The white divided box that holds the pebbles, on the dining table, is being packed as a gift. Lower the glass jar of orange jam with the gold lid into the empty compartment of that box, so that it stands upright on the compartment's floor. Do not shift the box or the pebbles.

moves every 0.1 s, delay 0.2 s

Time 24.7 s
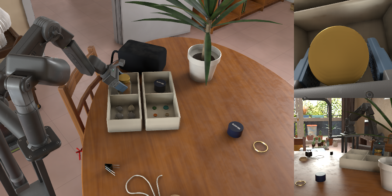C541 R471720529572569504505500400067

hold
R500503499500500500517
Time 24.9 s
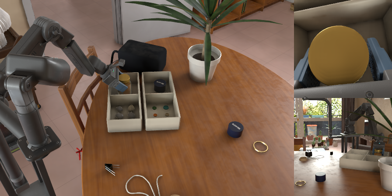C541 R471720529572569504506500400067

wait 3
R500503499
hold
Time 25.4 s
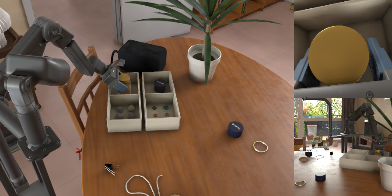C541 R471720529572569504506500400068

hold
hold
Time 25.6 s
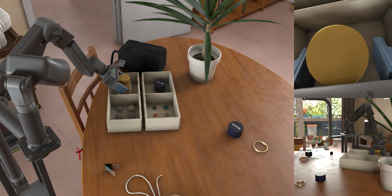C541 R471720529572569504506500400084

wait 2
R497491500
R494481500500500500510
R491469500
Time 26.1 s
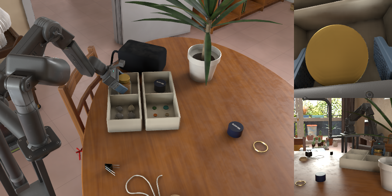C541 R471720529572569504506500400084

R489461500
R487456500
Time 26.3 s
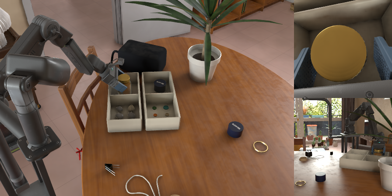C541 R470716529572569504506500400084

R487456499
R489460500
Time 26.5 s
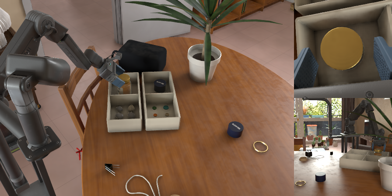C541 R467708529572569504506500400087

R491466500
R493475500
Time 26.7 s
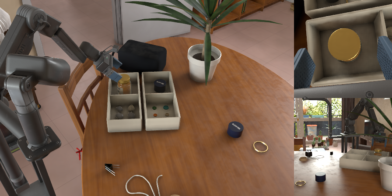C541 R464699529572569505506500400094

R495483499
R497492499
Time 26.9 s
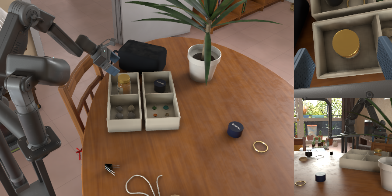C541 R462691529572569504506500400094

R499497500
hold
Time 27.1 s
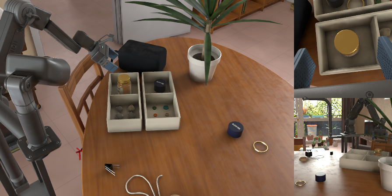C541 R461687529572569504506500400094

hold
hold
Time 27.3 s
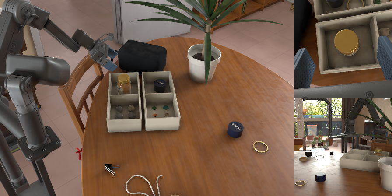C541 R461686529572569504506500400094

hold
hold
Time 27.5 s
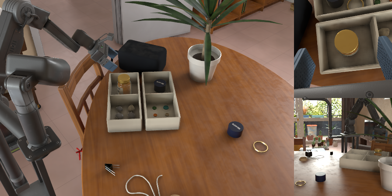C541 R461686529572569504506500400094

hold
hold
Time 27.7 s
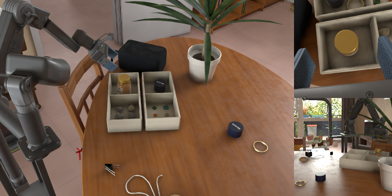C541 R461686529572569504506500400094

hold
hold
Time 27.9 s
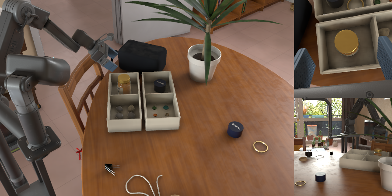C541 R461686529572569504506500400094

done
